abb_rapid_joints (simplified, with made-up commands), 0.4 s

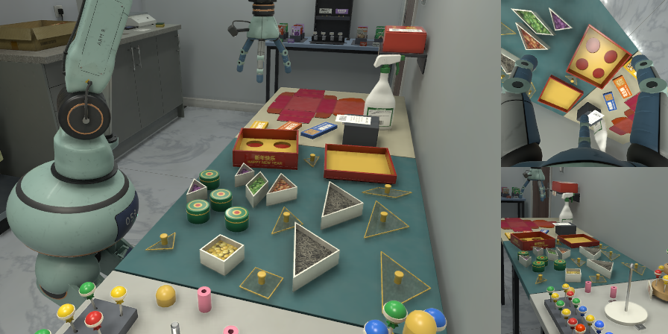R joints -32 8 86 -5 77 -57, 396 232 293, 0 0 -100, 0 100 0, 142, tips 0 -82 147, 71 41 147, -71 41 147. Torso joints 234. Base. Camera 492 -881 537, -10 89 -44, 99 12 0
MoveAbsJ [-31.9,8.2,86.2,-5.2,77.5,-57.4], v10, fine, tool0;
g_MoveTo 142.1;
Set_thumb [0.0,-81.8,146.7];
Set_index [70.7,40.7,146.8];
Set_middle [-70.7,40.7,146.8];
Set_torso [233.6];
Set_base [0.0,0.0,0.0];

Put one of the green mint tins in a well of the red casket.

MoveAbsJ [-32.0,8.0,85.9,-5.4,77.6,-57.3], v40, fine, tool0;
Set_torso [222.8];
